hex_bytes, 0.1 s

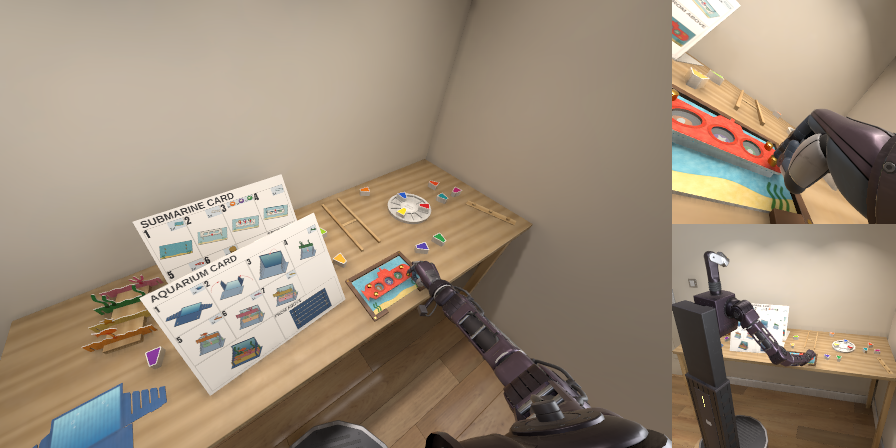R 242 690 451, -23 81 53, -19 -58 80, 0, tips 18 37 67, 15 41 105, 5 37 62, -8 33 56, -19 33 51. Base. Camera 724, 0 72 70, 100 0 0

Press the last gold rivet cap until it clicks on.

8007E280D800800800FFF800800800800800800800800800800800800800800800800800800
